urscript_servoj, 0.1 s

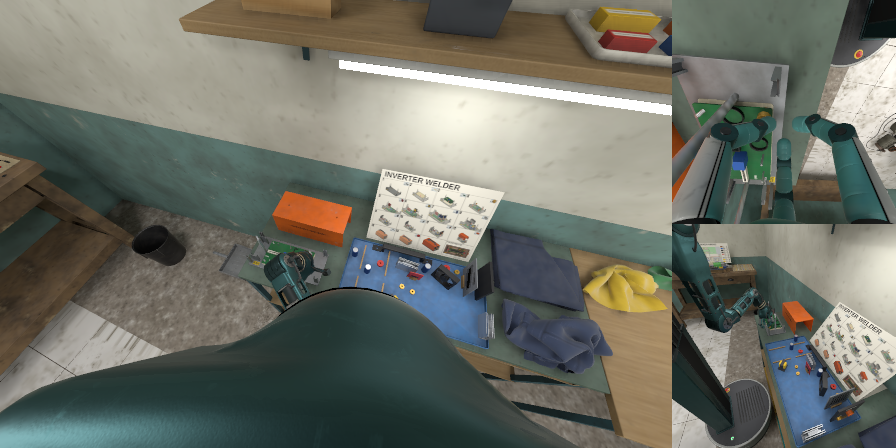R joints -44 -2 104 -33 -87 -104, 347 198 53, 0 14 -99, -85 52 7, 23, tips 0 -20 152, 17 10 152, -18 10 152. Torso joints 791. Base. Camera 98 13 852, 53 10 -84, 19 -98 0
servoj([-0.7744, -0.0289, 1.8208, -0.5764, -1.5129, -1.8218])
rq_move(215)
set_thumb([0.000, -0.020, 0.152])
set_index([0.017, 0.010, 0.152])
set_middle([-0.018, 0.010, 0.152])
set_torso([0.791])
set_base([0.000, 0.000, 0.0000])

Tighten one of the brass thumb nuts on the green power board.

servoj([-0.7717, -0.0335, 1.8221, -0.5592, -1.4205, -2.0229])
set_thumb([0.000, -0.021, 0.152])
set_middle([-0.017, 0.010, 0.152])
set_base([0.000, 0.000, 0.0002])
